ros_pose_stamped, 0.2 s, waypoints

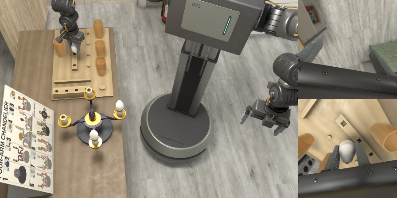R 204 -626 132, 0 -1 -100, -3 -100 1, 34. L 505 291 445, 0 0 -100, 0 100 0, 110. Base. Camera 1109 33 1369, -52 -13 -85, -34 94 6
right_pose: {position: {x: 0.2043, y: -0.6265, z: 0.1323}, orientation: {x: 1.000, y: -0.017, z: 0.001, w: 0.005}}
right_gripper: {position: 0.0336}
left_pose: {position: {x: 0.5055, y: 0.2907, z: 0.4446}, orientation: {x: 0.000, y: 1.000, z: 0.000, w: 0.000}}
left_gripper: {position: 0.1100}
base: {forward: 0.0000, left: 0.0000, turn_left: 0.000}

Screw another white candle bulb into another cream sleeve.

right_pose: {position: {x: 0.2483, y: -0.6019, z: 0.1458}, orientation: {x: 0.998, y: 0.068, z: -0.002, w: 0.002}}
right_gripper: {position: 0.0276}
left_pose: {position: {x: 0.5059, y: 0.2910, z: 0.4443}, orientation: {x: 0.000, y: 1.000, z: 0.000, w: 0.000}}
base: {forward: 0.0002, left: -0.0001, turn_left: 0.000}
